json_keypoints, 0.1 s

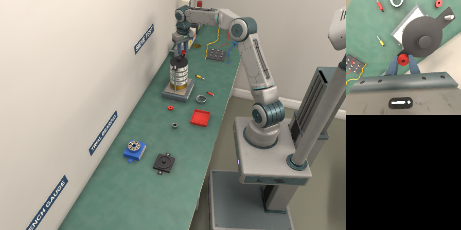R 455 -458 1041, 0 -1 -100, 83 56 0, 26. Base. Camera 430 909 1927, 4 -70 -71, -100 -5 -1
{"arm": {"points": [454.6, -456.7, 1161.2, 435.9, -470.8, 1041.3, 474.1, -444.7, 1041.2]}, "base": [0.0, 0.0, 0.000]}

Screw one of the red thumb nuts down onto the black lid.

{"arm": {"points": [454.5, -456.7, 1155.5, 446.6, -463.4, 1035.5, 463.1, -452.1, 1035.5]}, "base": [0.2, 0.0, 0.000]}
